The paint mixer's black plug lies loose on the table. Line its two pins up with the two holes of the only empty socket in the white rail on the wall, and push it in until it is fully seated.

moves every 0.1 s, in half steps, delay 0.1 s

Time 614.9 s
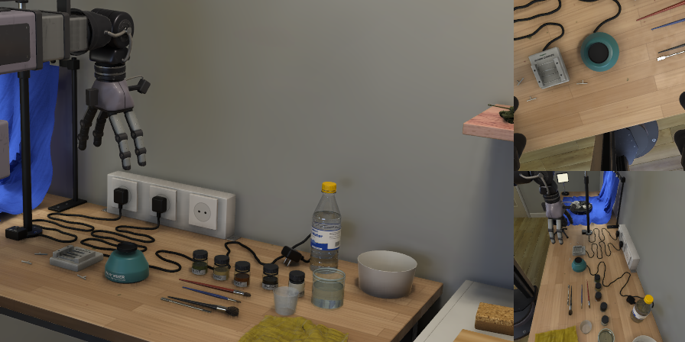C515 R428598663500600509571506430126t518426647i518574647m482574647r482426647e417537635

hold
R502500500500498500500t500506500i500494500m500494500r500506500
R508500503500492498500t500512500i500489500m500489500r500511500
R516500505502484494500t500511500i500489500m500489500r500511500
R526498508505474490500t500509499i500490499m500490499r500510499
R535498510505462488500t500506500i500489500m500489500r500511500
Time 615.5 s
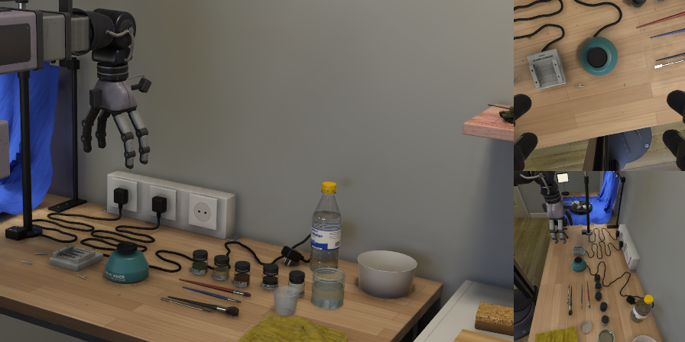C515 R431598664502599510577505436108t518438647i518562647m482562647r482438647e417537635

R543498513503454484500t500505500i500489500m500489500r500511500
R551496515503448480500t500505500i500488500m500488500r500512500
R551496515503446480500t500507500i500489500m500489500r500511500
R553494515501444478500t500508500i500489500m500489500r500511500
R551494515500446476500t500508500i500488500m500488500r500512500
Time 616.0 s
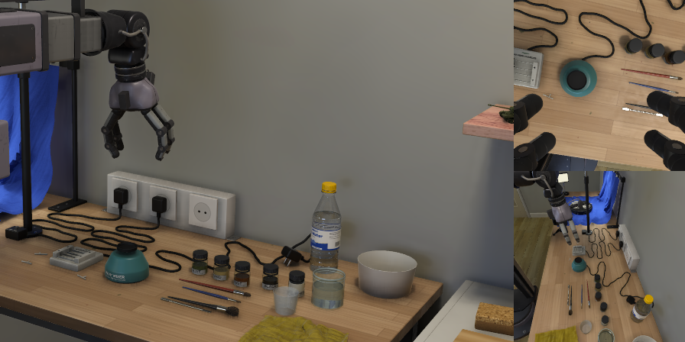C515 R444597668512598517597492477082t518448647i518545647m482545647r482455647e423537636

R551492517500444476500t500508500i500488500m500488500r500512500
R551492515498446476500t500509500i500495500m500495500r500505500
R553492515496446474500t500509500i500495500m500495500r500505500
R551490515494446474500t500511500
R549490515492448473500t500507499i500488498m500488498r500512498
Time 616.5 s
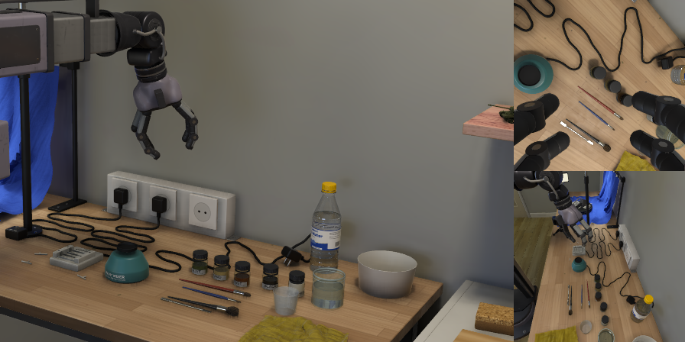C515 R459594673525594524589468532054t518463647i518533647m482533647r482467647e430537637

R551488515492448473500t500526492i500460484m500460484r500540484
R551490515490450473500t500502500i500501500m500501500r500499500
R551488515488450471500
R549486517488450471500
R549486515486452471500
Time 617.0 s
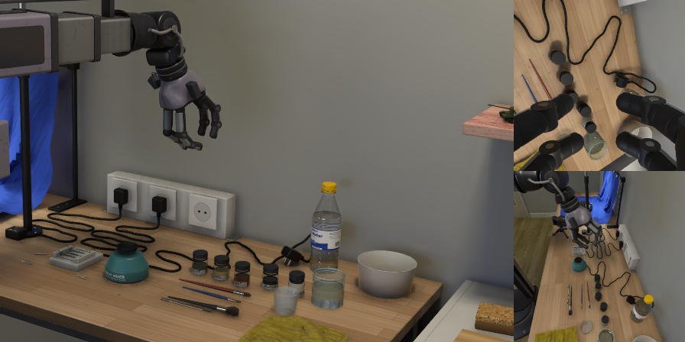C515 R473591677536589529554455571043t518469646i518528646m482528646r482472646e437537638

R551486513484450469500
R549486515484452469500
R549484515482452469500
R549484515480454469500
R549484515480456469500
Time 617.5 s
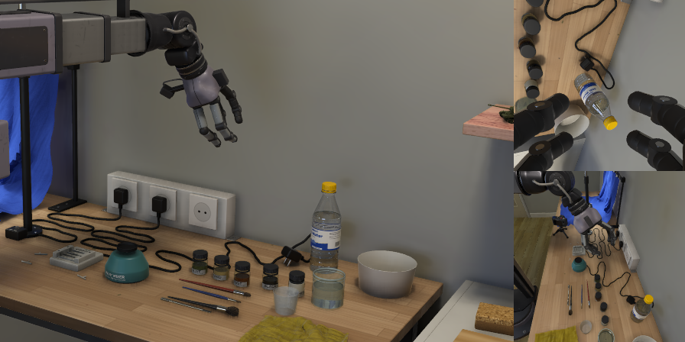C515 R486587681545583533509458591047t518468647i518531646m482531646r482469646e443537640

R551484515478456467500
R549484515478458469500
R545484515478460471500
R535484510482468475500
R528486508485476479500
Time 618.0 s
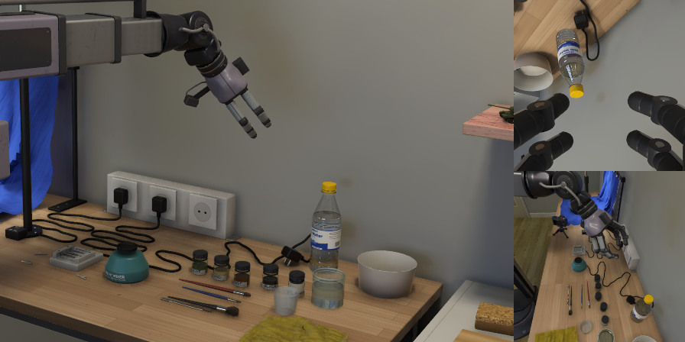C515 R500583685555575538461483591047t518468647i518531646m482531646r482469646e451537642

R520490507489482485500
R514494505493488492500
R508498503496494496500
R504498500
hold
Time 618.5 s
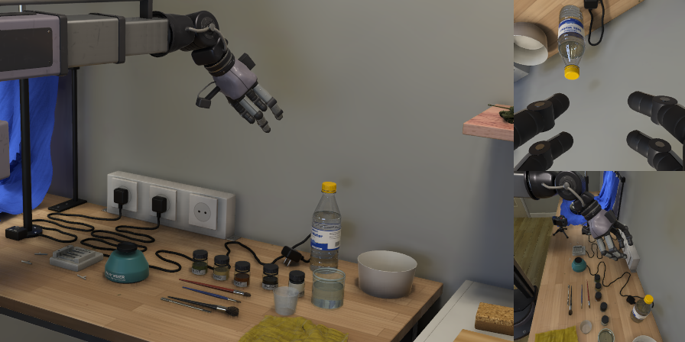C515 R503581686557572539451492587047t518468647i518531646m482531646r482469646e452537643

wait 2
R498502500
R500508500e500508500
R500518500e500518500
R500530500e500528500
R500536500e500536500
R500544500e502540502
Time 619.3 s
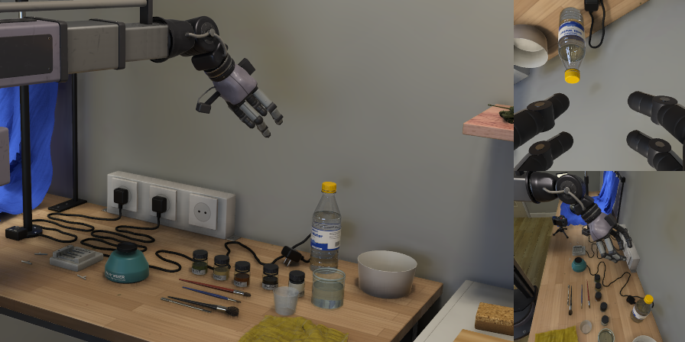C515 R503586686557572539451492587047t518468647i518531646m482531646r482469646e453542643

R500552500e504544504
R500558500e506544504
R500554500e504544502
R500554500e502544502
R500554500e502544502
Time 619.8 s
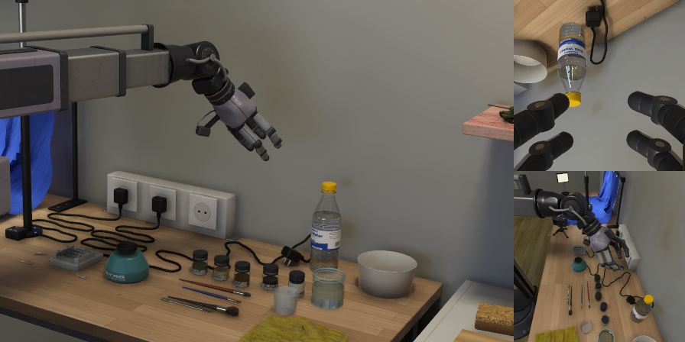C515 R503598686556573538451492587047t518468647i518531646m482531646r482469646e453552643

R500552500e502544502
R500550500e500544500
R500550500e500544500
R500552500e500544502
R500552500e500544502
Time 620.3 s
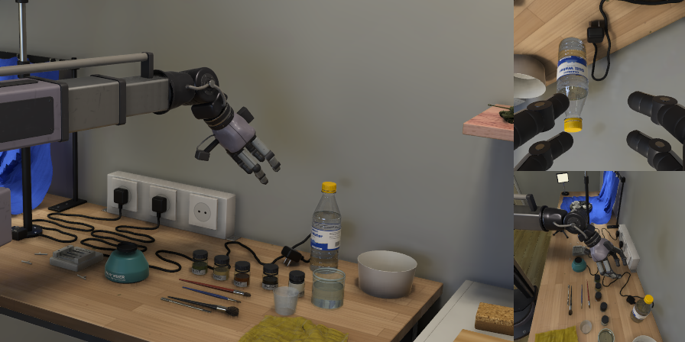C515 R503611686556574538451492587047t518468647i518531646m482531646r482469646e453567643

R500550500e500544500
R500550500e500544500
R500552500e502544502
R500554500e502544502
R500552500e502544502
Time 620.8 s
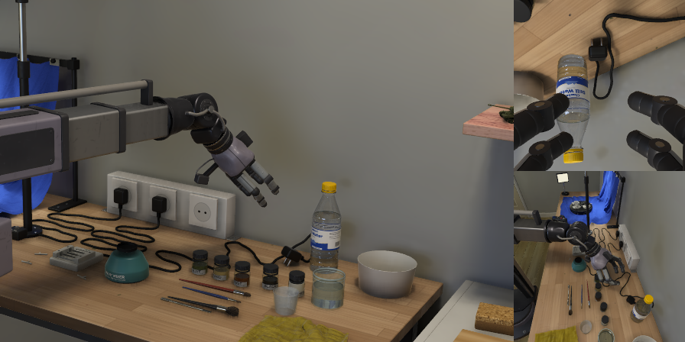C515 R503623686556574538451492587047t518468647i518531646m482531646r482469646e453577644

R500550500e500544500
R500554500e500544500
R500552500e500544500
R500552500e500544500
R500550500e500544500
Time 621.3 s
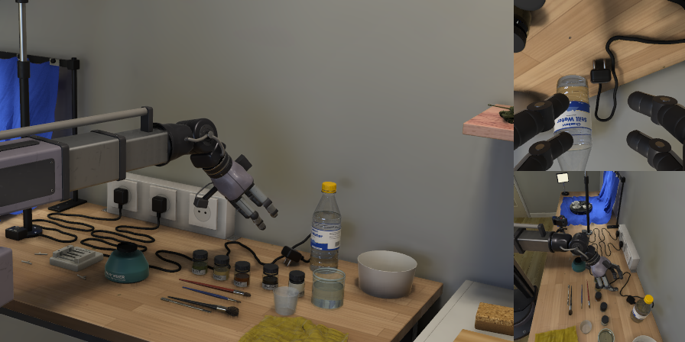C515 R503636686556574538451492587047t518468647i518531646m482531646r482469646e453592644

R500550500e500544500
R500544500e496544498
R500532500e496538498
R500522500e498524498
R500510500e500510500
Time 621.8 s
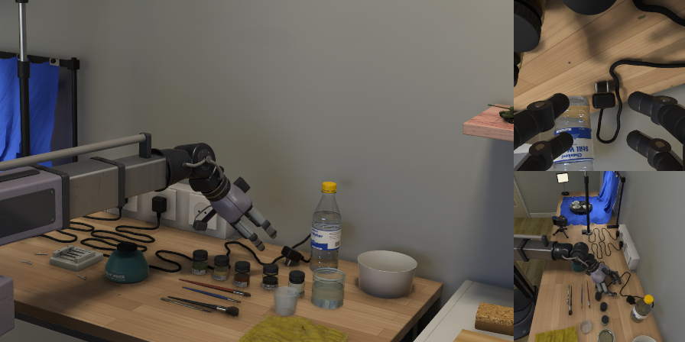C515 R503646686557572539451492587047t518468647i518531646m482531646r482469646e453602643

hold
hold
R509506509496500504500
R521512517494502508500
R534520530491502511500
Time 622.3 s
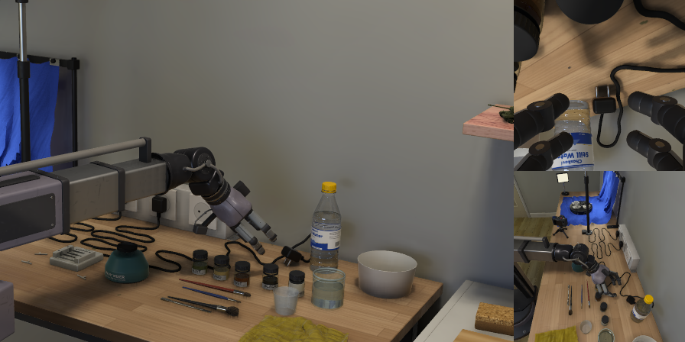C515 R504648687557573538451493587047t518468647i518531646m482531646r482469646e454603644

R540524537489502515500
R540530535485502519500
R534530526483502521500
R529526520485502521500
R523522514487500519500
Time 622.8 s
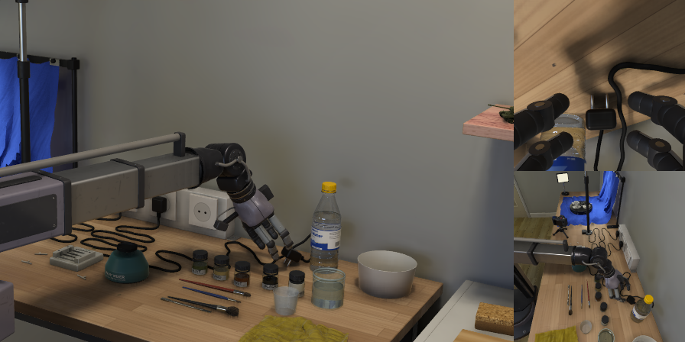C515 R514656695544586526454496589047t518468647i518531646m482531646r482469646e472603661

R517518509487500517500
R512514507489500515500
R508510505493500512500
R504506502
R502502500498500502500
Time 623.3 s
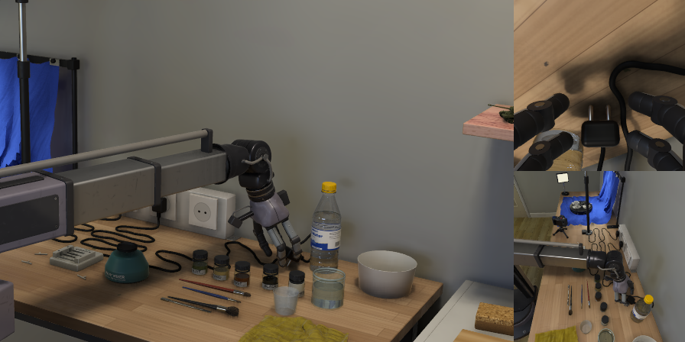C515 R517660697533593518455498589047t518468647i518531646m482531646r482469646e481603667

hold
R500500500
hold
Rt500503500i500497500m500497500r500503500
Rt500508500i500492500m500492500r500508500
Rt500506500i500495500m500495500r500505500
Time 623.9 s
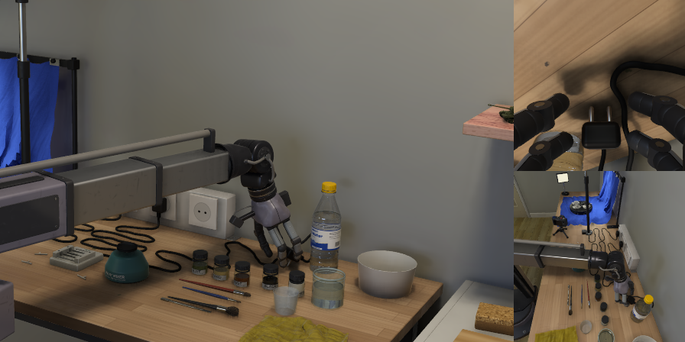C515 R518660697532593517455499589044t518470647i518530646m482530646r482470646e482603667

Rt500505499i500493499m500493499r500507499
Rt500502500i500498500m500498500r500502500
Rt500504500i500496500m500496500r500504500
Ri500496500m500501500r500499500
Rm500496499r500504499
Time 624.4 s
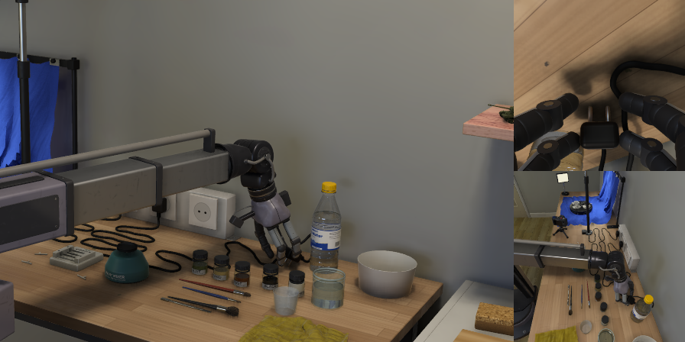C515 R518660697532593517455499589029t518478646i518523646m482524647r482476647e481603667

Rt500506497i500489496m500487496r500513496
Rt500512495i500482493m500479493r500521493
Rt500512495i500482492m500477491r500523491
Ri500489496m500478492r500522492
Rt500502499i500496499
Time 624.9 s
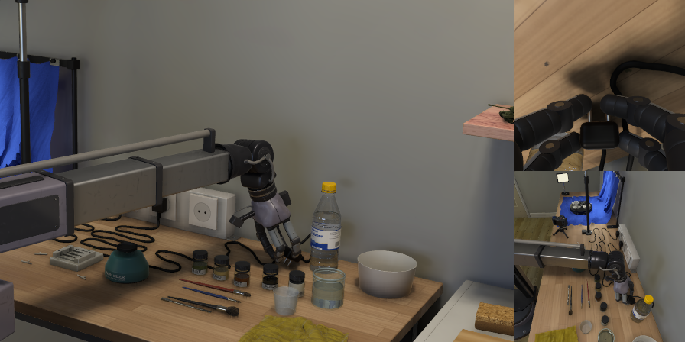C515 R518660697532593517455499589001t518489642i518506640m482522646r482478646e481603667

Rt500490505i500516507m500497501r500503501
hold
Rr500504501
Rm500495500r500505500
Ri500501500m500496499r500504499
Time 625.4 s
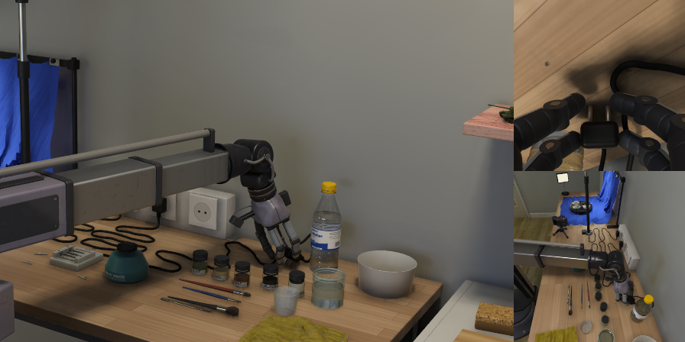C515 R517660697532593518455499589022t518481646i518518646m482523648r482477648e481603667

R498500498502502498500t500504499i500494499m500491497r500509497
R492498495502506496500t500510497i500486496m500483494r500517494
R487496491502512496500t500515494i500479491m500475490r500525490
R483496489502516498500t500497501i500505501m500495499r500505499
R483500487500516500500r500505499
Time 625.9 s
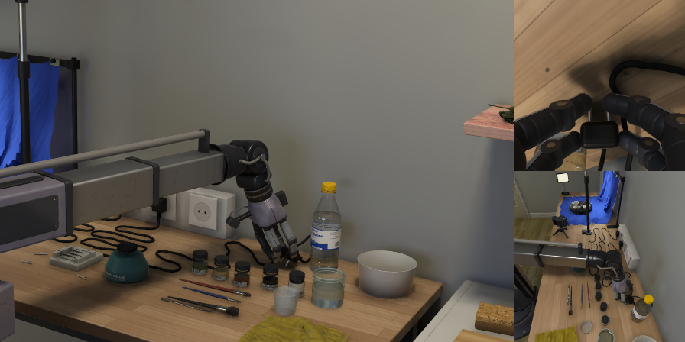C515 R516660696535592517459498591001t518490643i518507642m482522647r482478647e478603666

R483502487498516502500i500513505m500494499r500506499
R487502489498512504500m500492498r500507498
R490502493498508504500t500495500i500505501m500495498r500504498
R494502496t500490500i500510500m500501498r500498498
Rt500488500i500513500m500506498r500493498
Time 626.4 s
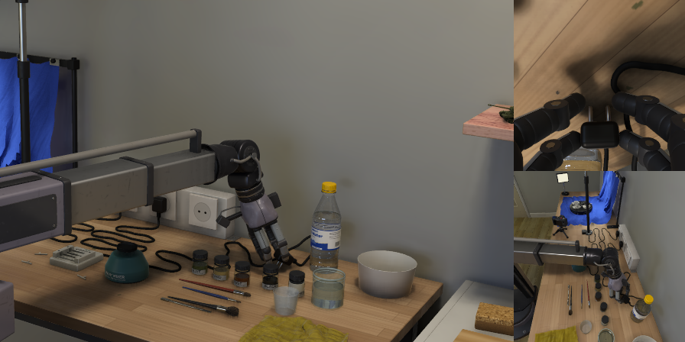C515 R512660693535593512471499596024t518480646i518520647m482523647r482477647e474603666

Rm500507499r500492499
Rm500507500r500493500
hold
Rm500502501r500499501
hold
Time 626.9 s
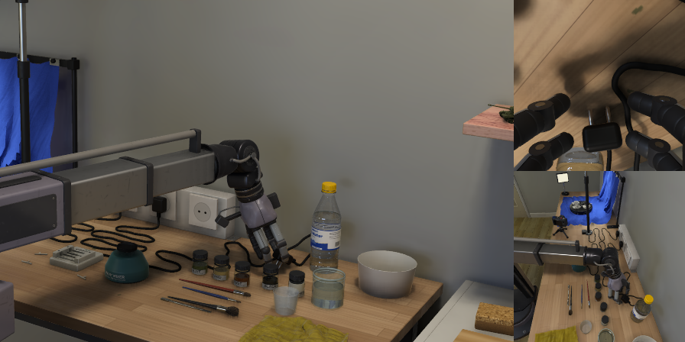C515 R512660693535593512471499596046t518469646i518531647m482532646r482468646e474603666

hold
R508494505502498494500
R516488507503494486500
R523486510501490482500
R527486512501488484500
R525490512501490488500
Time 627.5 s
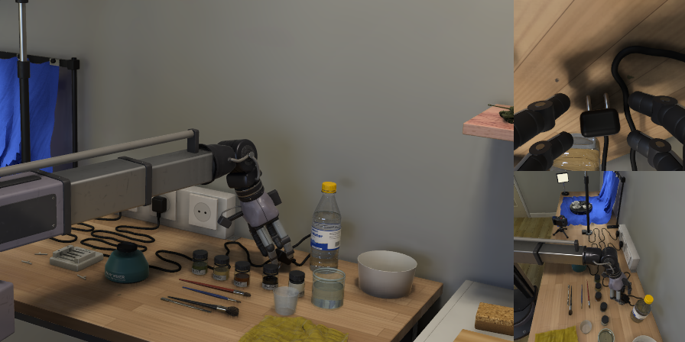C515 R516658695543589515466501594046t518469646i518531647m482532647r482469647e474603666

R520492507499492492500
R514496505
R508498503500498498500
hold
hold
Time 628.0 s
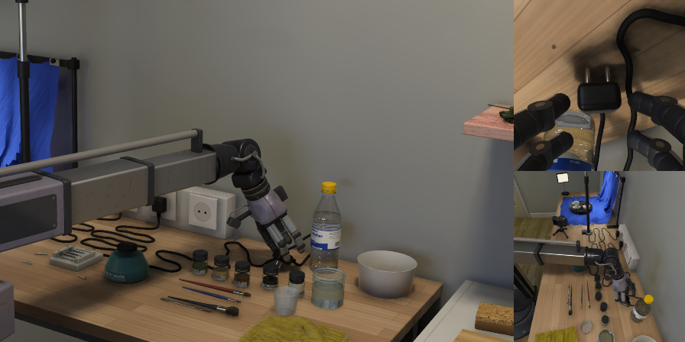C515 R520657696547587517461503592046t518469646i518531647m482532647r482469647e475603666

hold
Rt500505500i500495500m500494500r500506500
Rt500511500i500489500m500489500r500511500
Rt500511500i500488500m500488500r500512500
Rt500503499i500494498m500493498r500506498
Rt500515494i500477491m500478491r500522491
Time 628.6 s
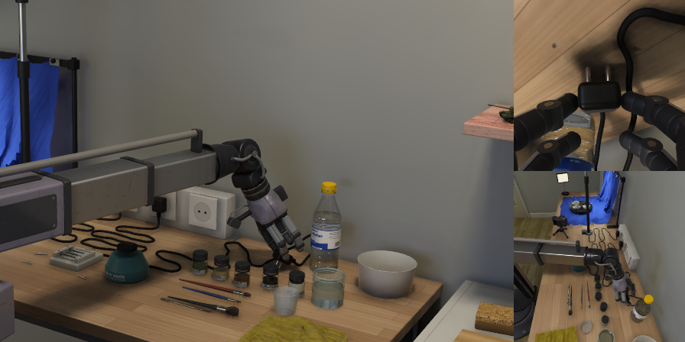C515 R520657696547587517461503592031t518477647i518524647m482521647r482479647e475603666

Rt500528486i500460478m500463479r500537479
Rt500536480i500453470m500459472r500542472
Rm500471480r500529480
Rt500536481i500452470m500470480r500530480
Ri500451469
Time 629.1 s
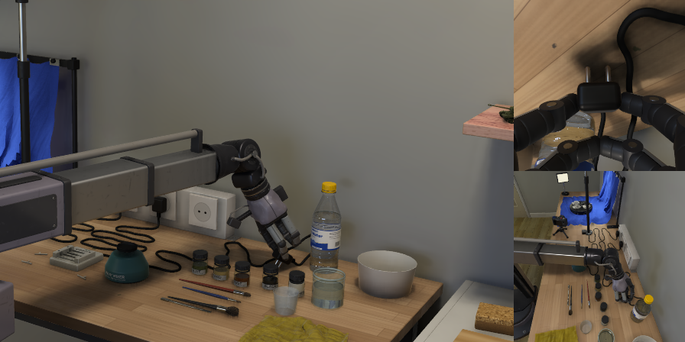C515 R520657696547587517461503592027t518480645i518522645m482505640r482496640e475603666

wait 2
R500496500
R500488500e500488502
R500482500e500482502
R500484500e500484502
hold
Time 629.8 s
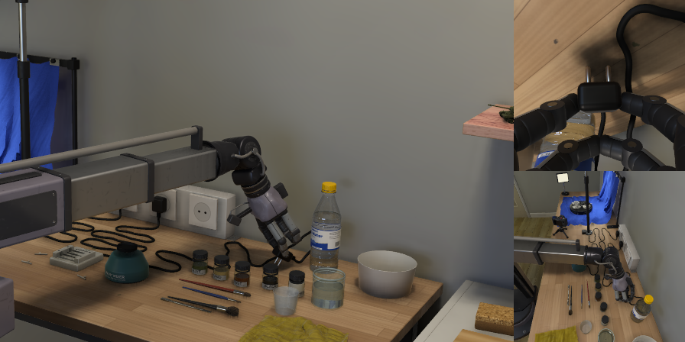C515 R520654696547587517461503592027t518480645i518522645m482505640r482496640e475600666

hold
hold
R498494500500500496500
R498488500503500490500
R496478498507500480500
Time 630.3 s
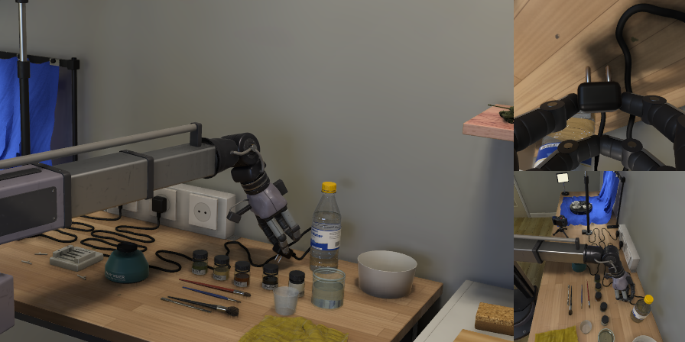C515 R520652696550585518461504592027t518480645i518522645m482505640r482496640e474600666

R494466498510500473500
R486452497516502467500
R482442497526508466500
R472450496538514476500
R466466500546518495500
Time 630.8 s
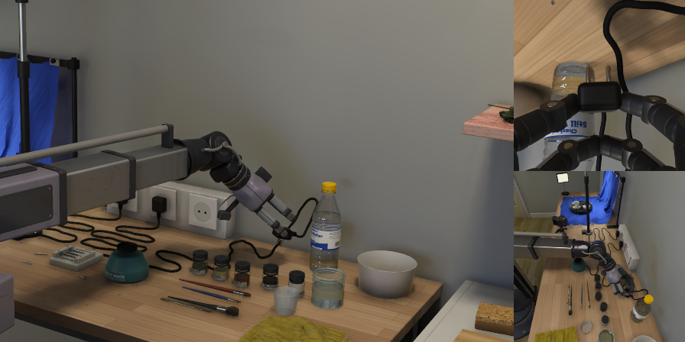C515 R516640696570565529467494594027t518480645i518522645m482505640r482496640e458600658

R464482500549520511500
R462492502547522521500
R464500502545522525500
R464506504542522529500
R464506506542522531500
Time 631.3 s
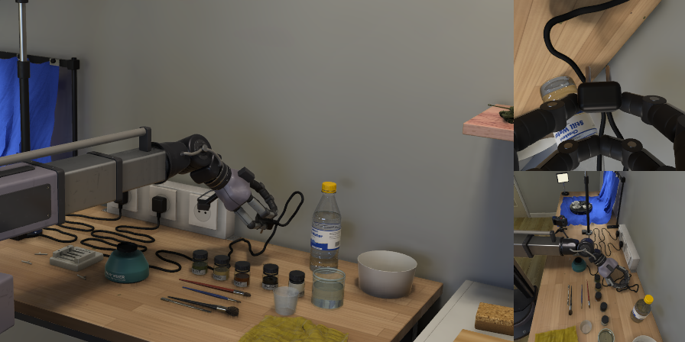C515 R506638697566562542491451587027t518480645i518522645m482505640r482496640e451600651

R461506508540522531500
R459506507538524532500
R459508509538524534500
R459508513536526534500
R461506514532526534500
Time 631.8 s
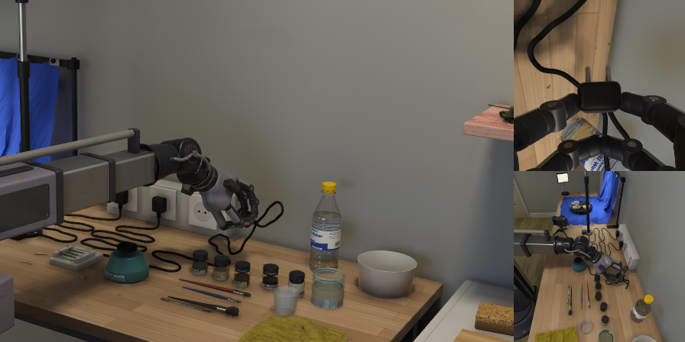C515 R495640699557564551528426562027t518480645i518522645m482505640r482496640e445600648

R459506515532526536500
R461506518532528538500
R459508521530530538500
R458506523528528538500
R458506525528530538500
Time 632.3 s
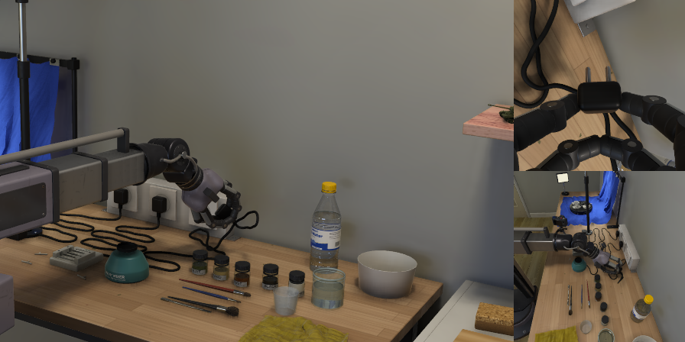C515 R484642705549568556566430528027t518480645i518522645m482505640r482496640e440600650

R460506526526530538500
R460506528524530540500
R460506530524532540500
R460506532524534538500
R460506536524534538500
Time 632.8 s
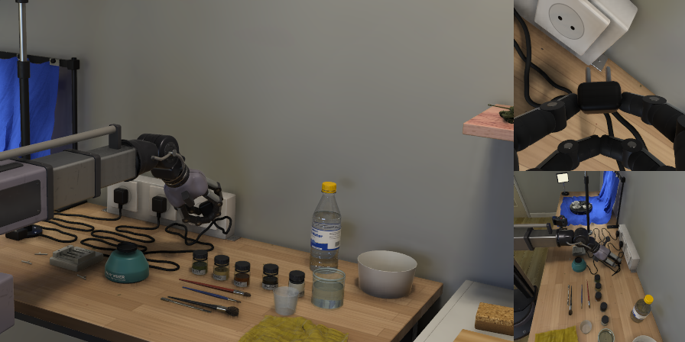C515 R473644713541571558589456490027t518480645i518522645m482505640r482496640e435600655

R460504536522532537500
R462502534520532537500
R464502532518530535500
R470502530516526529500
R477500523515520523500
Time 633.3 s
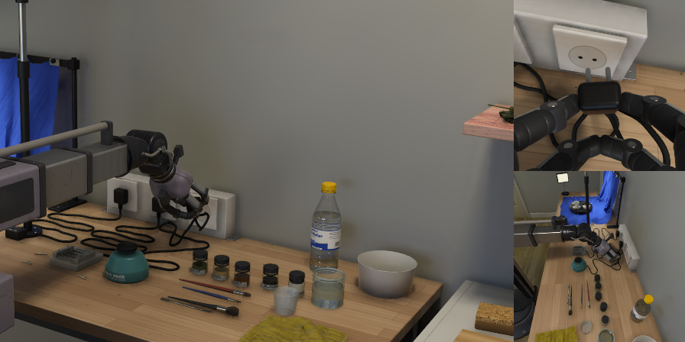C515 R463645722534572560591490460027t518480645i518522645m482505640r482496640e430600663

R481500519511516519500
R487500513507510512500
R494500508506506506500
R498500502
hold
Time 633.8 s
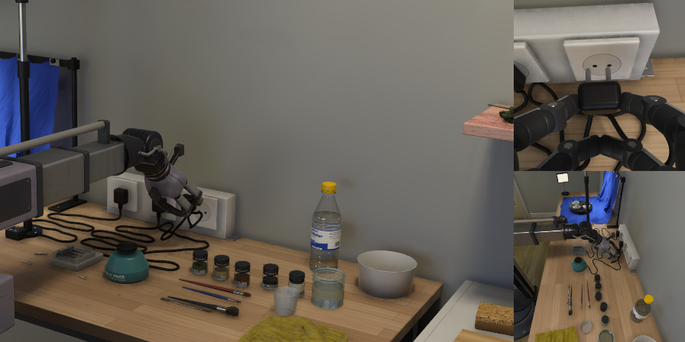C515 R460645724532572561587502451027t518480645i518522645m482505640r482496640e429600664

R500500500500500500500
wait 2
R500508500e500508502
R500518500e500518502
R500522502e500522502
R500514502e500514502
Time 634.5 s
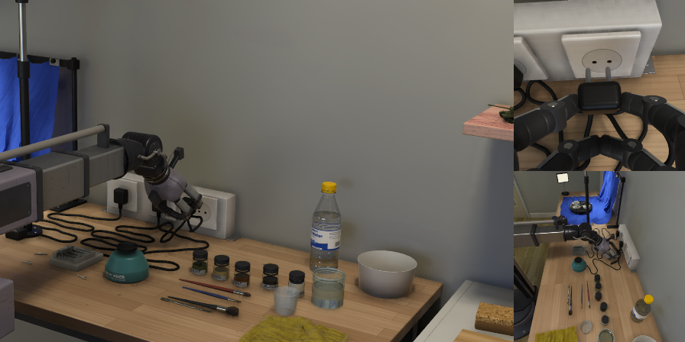C515 R460647724532572561587502451027t518480645i518522645m482505640r482496640e428602664

hold
hold
R502502502498502502500
R505508508496502502500
R509510513494502504500
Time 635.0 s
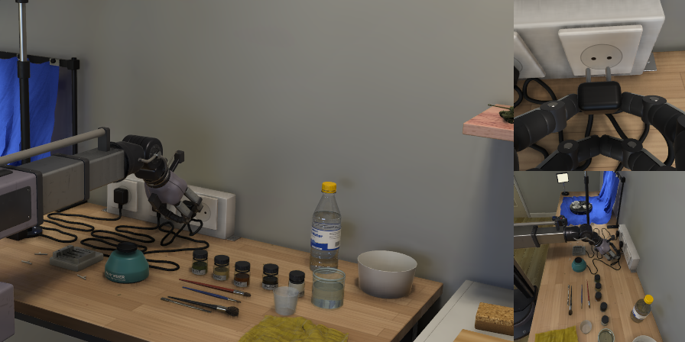C515 R460649725532573560587502451027t518480645i518522645m482505640r482496640e429604665

R509512513492502503500
R509512513492502503500
R509510513492500503500
R507508510494500502500
R505508508494502502500
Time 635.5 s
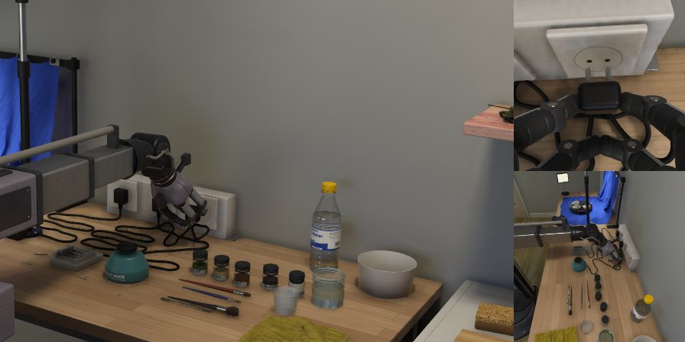C515 R463652728531578554586500450027t518480645i518522645m482505640r482496640e432604673

R504506506496502502500
hold
R502500502
hold
hold
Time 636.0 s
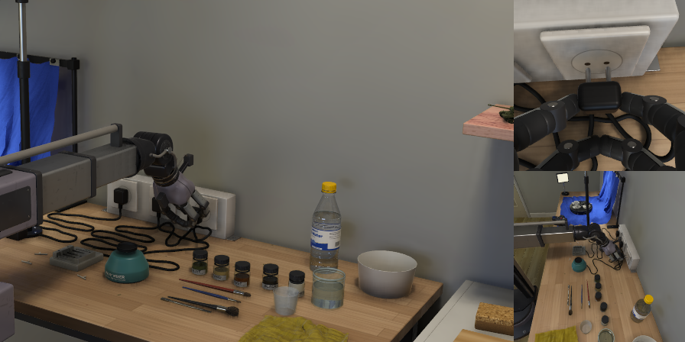C515 R463653729531580552586500449027t518480645i518522645m482505640r482496640e433604675

hold
R500502500500500502500
R500504502498500502500
R500504504
R502502506498500500500
R504500506
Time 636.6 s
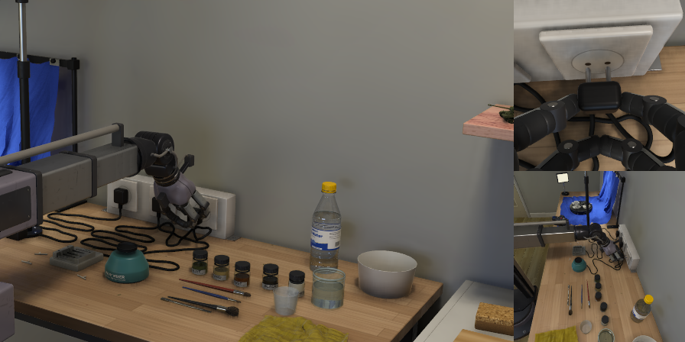C515 R463654730530581551586500449027t518480645i518522645m482505640r482496640e434604676

R504500506
R504500506
R504500506
hold
hold
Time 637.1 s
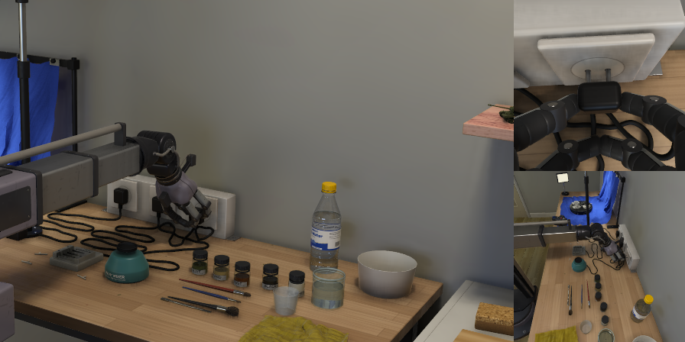C515 R464654731530581551586500449027t518480645i518522645m482505640r482496640e435604678

R500500502
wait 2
R504500506
R505500510
R507500514
R509500517
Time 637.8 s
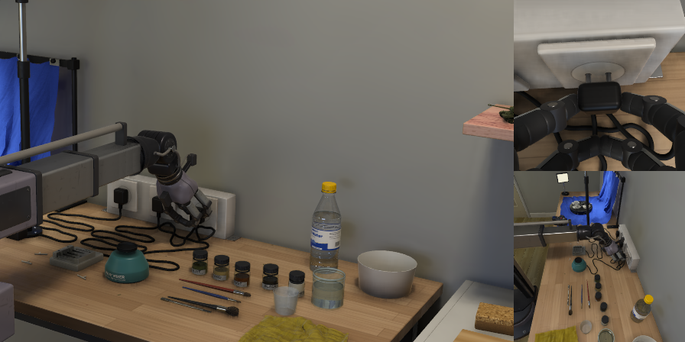C515 R465654732530581551586500449027t518480645i518522645m482505640r482496640e435604679

R509500517
R509500517
R511500521
R513500523
R513502523
